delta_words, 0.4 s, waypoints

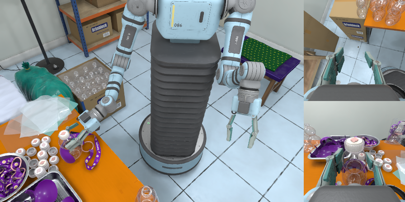R -351 810 525, -71 26 -66, -68 0 73, 61. L 305 657 435, -8 82 -57, -84 25 49, 60. Camera 943, 0 73 68, 100 -1 0

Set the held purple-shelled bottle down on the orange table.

R left 1 down 2 near 1 close 10 L right 0
